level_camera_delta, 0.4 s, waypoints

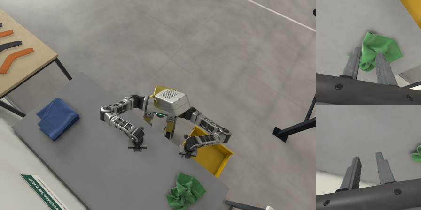R -66 1106 187, -3 97 -24, 100 3 0, 28. L 252 1165 155, -3 97 -26, 99 0 -14, 28. Base. Camera 2217, 5 91 42, 100 -6 0

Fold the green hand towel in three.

R500590500 L500589500 B500500500
